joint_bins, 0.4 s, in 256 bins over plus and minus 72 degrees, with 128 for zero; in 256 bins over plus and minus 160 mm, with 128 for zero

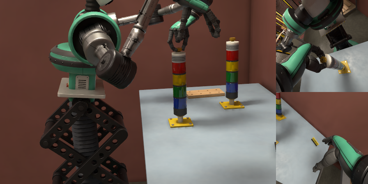R joints 30 73 29 120 82 -110 22, 379 -399 426, 0 0 -100, 100 0 0, 96, tips 15 -12 123, 21 106 124, 4 106 125, -13 107 122, -28 104 102. L joints 105 2 -80 65 131 -109 -96, 395 -80 335, -1 -1 -100, 99 15 -1, 20, tips 15 -31 124, 23 -66 125, 6 -65 125, -10 -42 56, -22 -42 51. Torso joints 236. Base. Camera 32 -1574 580, 11 96 -27, 99 -13 -6

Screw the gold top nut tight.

128 128 128 128 128 128 128 255 128 128 128 128 128 128 128 128 128 128 128 128 128 128 128 128 129 128 129 128 128 129 36 128 137 131 129 123 130 128 123 130 128 128 128 128 128 128 128 128 128 128
